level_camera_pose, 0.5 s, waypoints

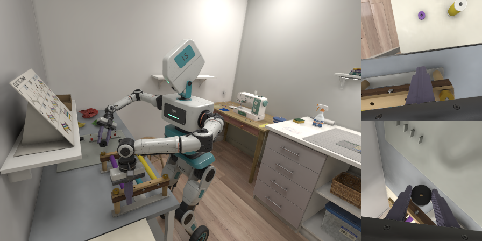R -481 601 1086, 4 65 -76, 62 58 53, 46. L -182 613 614, 0 100 0, -86 0 -51, 0. Base. Camera 709, 2 35 94, 100 -7 0
R380650522504565424562558553046 L455653404500600500414500449000 B500500500

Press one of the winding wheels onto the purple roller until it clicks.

R397652503511556418574551545037 L455653403500600500414500449000
